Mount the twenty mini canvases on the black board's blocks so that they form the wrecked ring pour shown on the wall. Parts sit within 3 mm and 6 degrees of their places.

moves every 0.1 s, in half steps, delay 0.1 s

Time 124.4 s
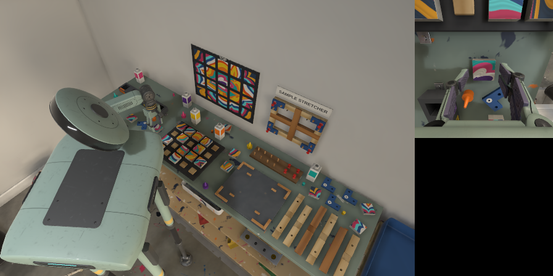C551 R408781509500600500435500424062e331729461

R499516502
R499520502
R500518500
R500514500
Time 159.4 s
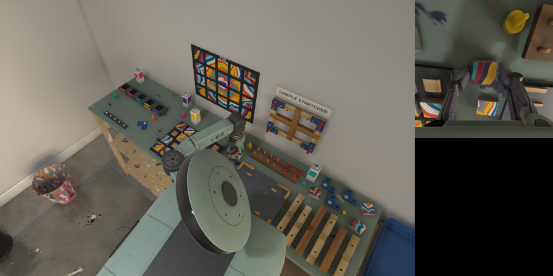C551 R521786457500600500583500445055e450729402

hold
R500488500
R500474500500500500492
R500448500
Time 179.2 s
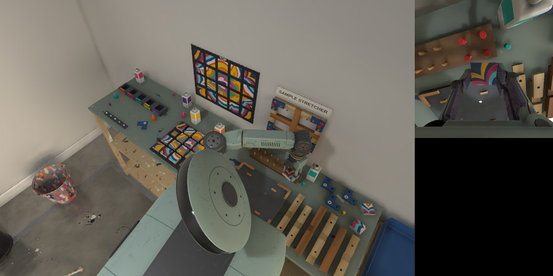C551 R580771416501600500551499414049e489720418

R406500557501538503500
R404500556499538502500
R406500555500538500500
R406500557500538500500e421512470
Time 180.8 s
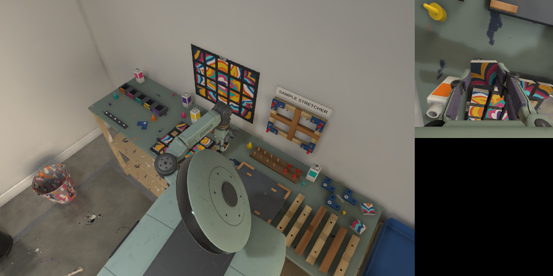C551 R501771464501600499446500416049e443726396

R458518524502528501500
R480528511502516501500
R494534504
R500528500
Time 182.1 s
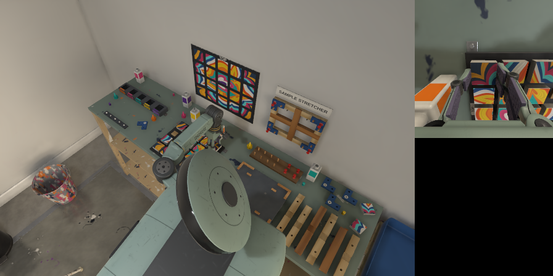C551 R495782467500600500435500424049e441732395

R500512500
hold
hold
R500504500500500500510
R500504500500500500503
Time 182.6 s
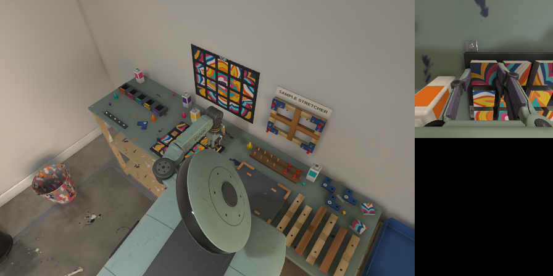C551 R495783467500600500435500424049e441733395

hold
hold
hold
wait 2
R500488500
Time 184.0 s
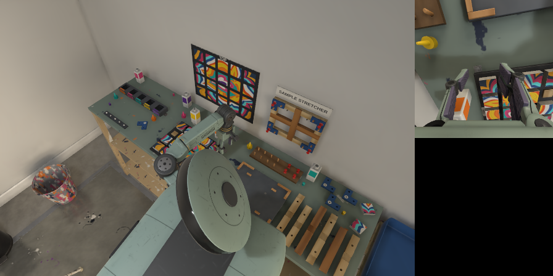C551 R511771455499600501423500436062e443726396

R589500435498530499500
R589502435498530499500
R589500435498530499500
R587500436498530499500
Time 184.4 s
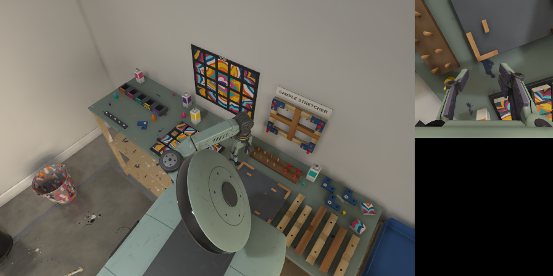C551 R530771441500600500411500455062e449725401

R589500435500530500500
R589502435500530500500
R589500435499530497500
R588500437499530497500
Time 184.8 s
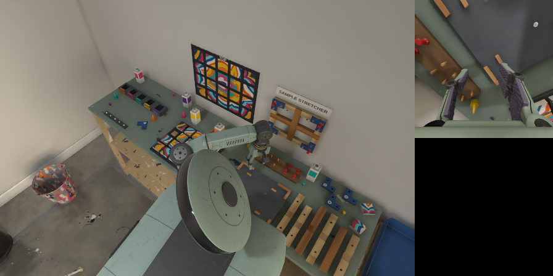C551 R548772427499600501403499476062e460724408

R589500435498530499500
R589500435498530499500
R589500435500530500500
R587500436500530500500
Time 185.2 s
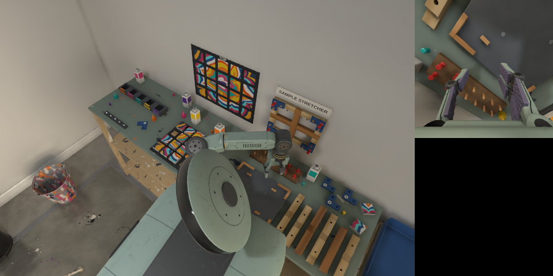C551 R567771413499600500400499498062e476722415

R589500435499530497500
R588502437499530497500
R588502437500530500500
R588500437500530500500
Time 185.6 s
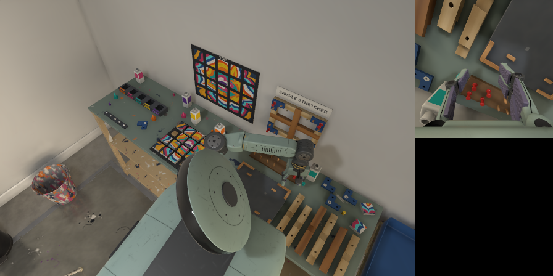C551 R586772399500600500402500521062e496721419

R587500436499530497500
R587500436499530497500
R590500433501530498500
R588500437500528500500
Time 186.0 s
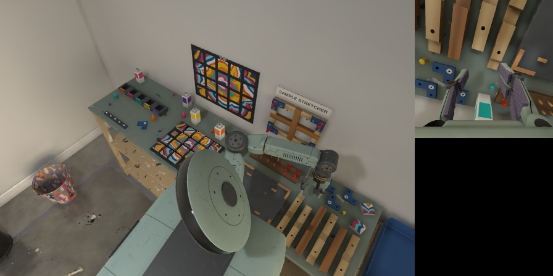C551 R605772385500600500409500542062e519720419

R588500437500528500500
R589500435501530498500
R587500436501530498500
R589500435499530497500
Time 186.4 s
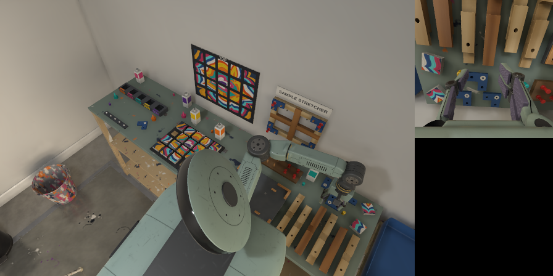C551 R624772371499600500420499560062e541720412

R591500436499530497500
R588500437501530498500
R580504442501526498500
R561516456499520497500
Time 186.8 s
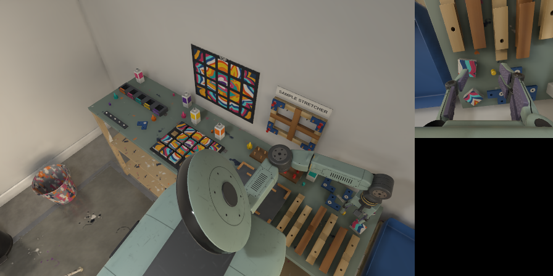C551 R642772357499600500435499576062e561722400

R542530472499512497500
R520540489
R508542497501502498500
R499532502
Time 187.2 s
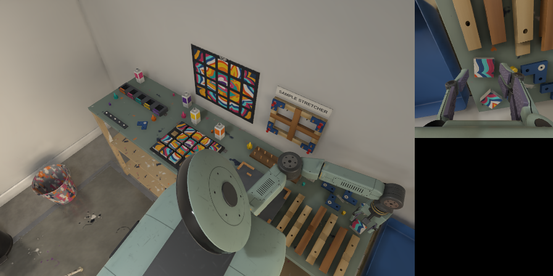C551 R650778352500600500441500581062e570725393

R499516502
hold
hold
hold
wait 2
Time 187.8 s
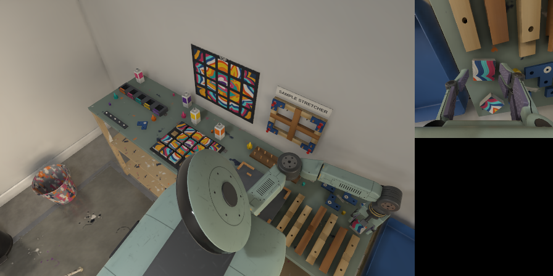C551 R650781352500600500442500581062e570728393

R499500502
hold
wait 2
R500508500
R502514501
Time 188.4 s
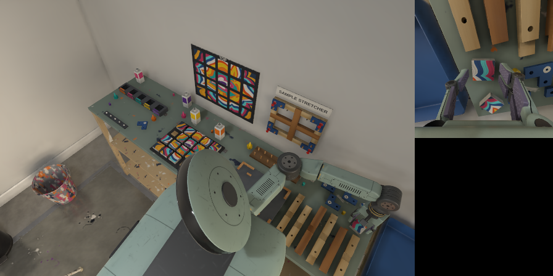C551 R650782352500600500442500581062e570728393

R502518501
R500518500
R498514499
R500510500500500500480
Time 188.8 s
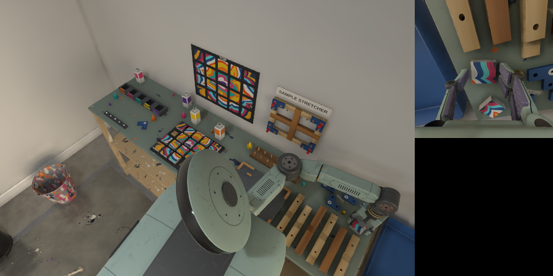C551 R650785352500600500442500581062e570729394

hold
R500504500
hold
hold
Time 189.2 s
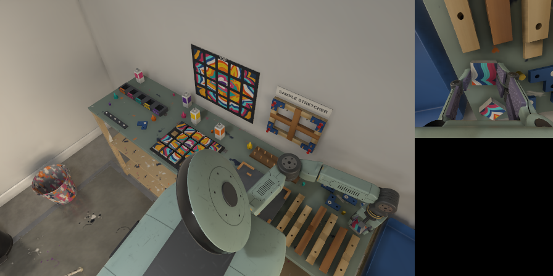C551 R650786352500600500442500581050e570730394

hold
R500500500500500500492
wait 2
R500488500
R499472502
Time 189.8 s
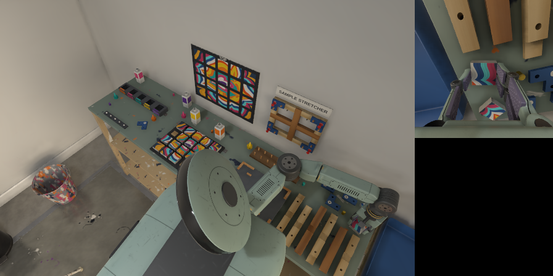C551 R650786352500600500442500581049e570730394

R491446507500496500500
R479432515500494500500
R454440533500488500500
R432462550499482502500
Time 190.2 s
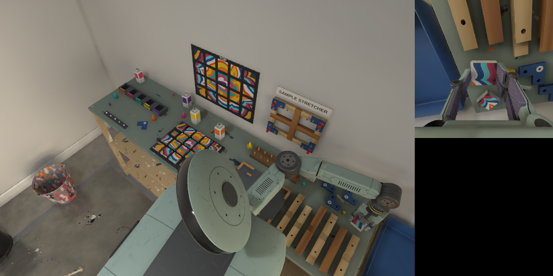C551 R648776354501600500440500580049e568725395

R415482560499476502500
R410496563499474502500
R408500562499474502500
R406500561499472502500
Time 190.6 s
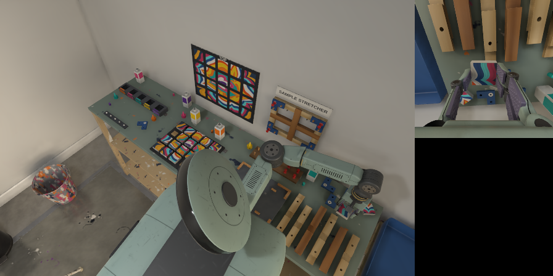C551 R629771367501600500426500568049e547721409

R404500560499472502500
R402502561499472502500
R405502558499474502500
R404502556499472502500
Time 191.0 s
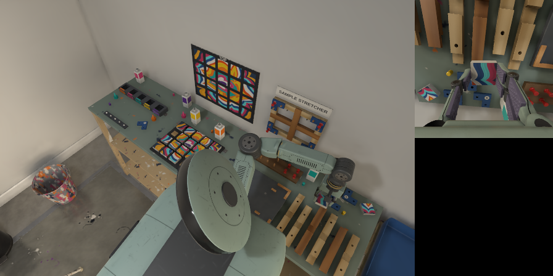C551 R612771378501600500416501554049e530720416

R402500555499472502500
R400500554499472502500
R401500553499474502500
R401500553501474503500
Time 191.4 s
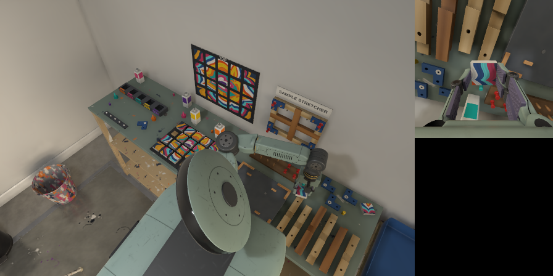C551 R591771390501600500407501536049e506721420

R399500552501472503500e386500484
R400500550499472502500e389502476
R401500548500474500500
R399502547500474500500
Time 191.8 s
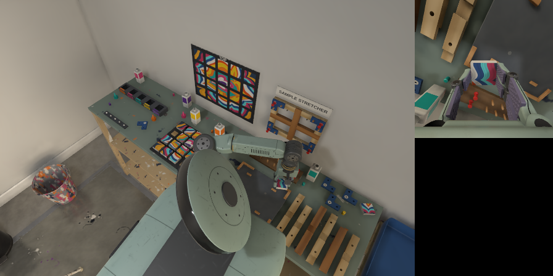C551 R570771401500600500401500517049e482722417

R399502545499474502500
R399500545499472502500
R396500544501472503500
R397500540501474503500e411492433
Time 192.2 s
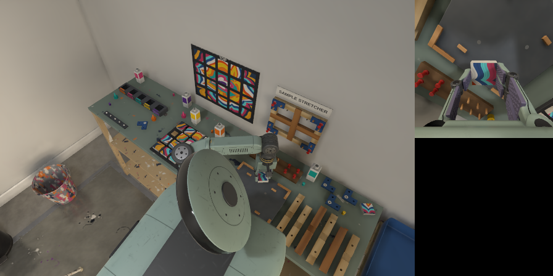C551 R548771411501600500400501497049e459725408

R398500538499474502500e417476423
R395500539500472500500e424486422
R394500539500472500500
R394500537500474500500
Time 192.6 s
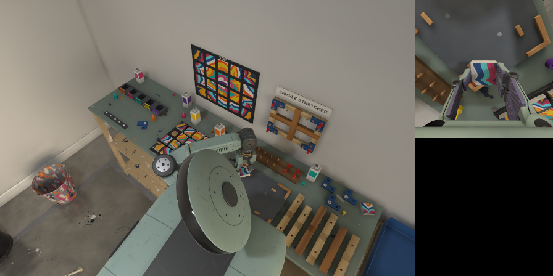C551 R526771420500600500403500477049e441724393

R392498536501474503500
R396498533501474503500e458486429
R394500532499472502500e466468426
R395500531500472500500
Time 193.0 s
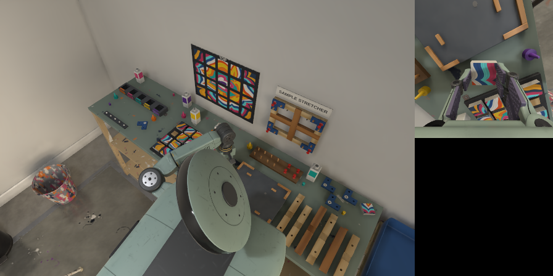C551 R504771427500600500409500458049e429725378

R392500532502472501500
R393500530501474503500
R394500526499474502500
R393500525499474502500
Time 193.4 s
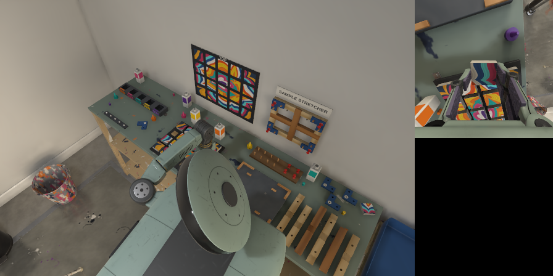C551 R481771434500600500419500441049e424724366

R393500525502474501500
R398502521502476501500
R422508516499482502500
R448516511499488502500
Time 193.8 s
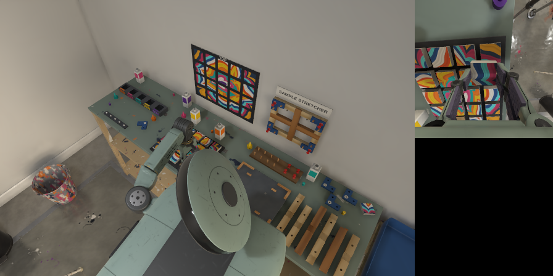C551 R459771439501600500432501427049e421726358

R476528505
R493534501
R500528500
R502516501
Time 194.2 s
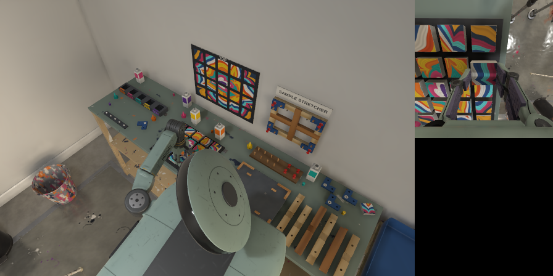C551 R451777441500600500436500423049e420730357

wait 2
R500500500
hold
R500502500
R501508498
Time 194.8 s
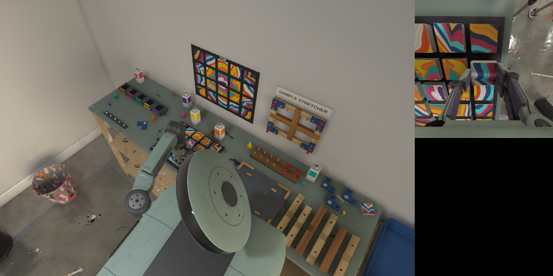C551 R452779441500600500436500424049e419730357

R503514499
R500518500
R500518500
R500514500
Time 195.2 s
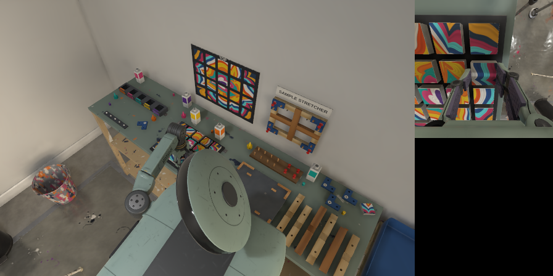C551 R452782440500600500436500424049e419731357

R500510500
R500506500
hold
hold
R500504500500500500510
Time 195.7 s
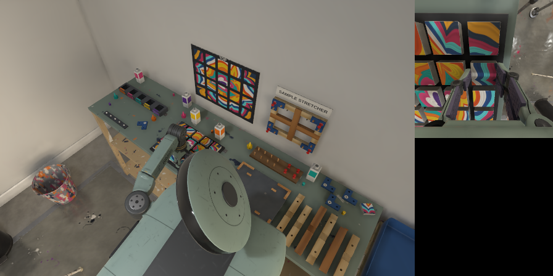C551 R452783440500600500436500424049e419732357

R500504500500500500503
hold
hold
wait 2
R500488500
